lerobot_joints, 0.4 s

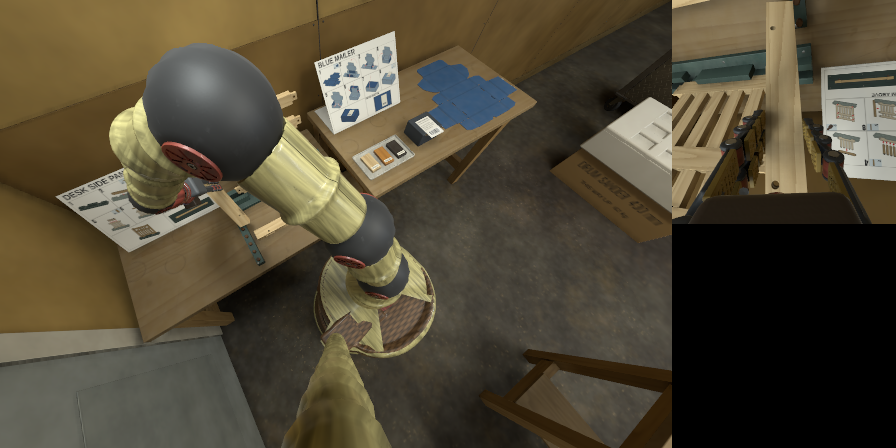R joints -35 20 8 109 -56 39 -87, 612 231 297, 51 -28 -81, 28 95 -15, 44. Torso joints 184. Base. Camera 22 159 951, 30 -25 -92, -63 -77 1
{"j1.pos": -35.0, "j2.pos": 20.4, "j3.pos": 8.3, "j4.pos": 108.8, "j5.pos": -56.2, "j6.pos": 39.2, "j7.pos": -87.0, "grip.pos": 34, "t1.pos": 184.0, "forward.pos": 0.0, "left.pos": 0.0, "turn_left.pos": 0.0}

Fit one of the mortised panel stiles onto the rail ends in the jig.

{"j1.pos": -29.3, "j2.pos": 15.6, "j3.pos": 21.8, "j4.pos": 106.4, "j5.pos": -106.3, "j6.pos": 30.9, "j7.pos": -46.7, "grip.pos": 26, "t1.pos": 184.1, "forward.pos": 0.0, "left.pos": 0.1, "turn_left.pos": 0.0}
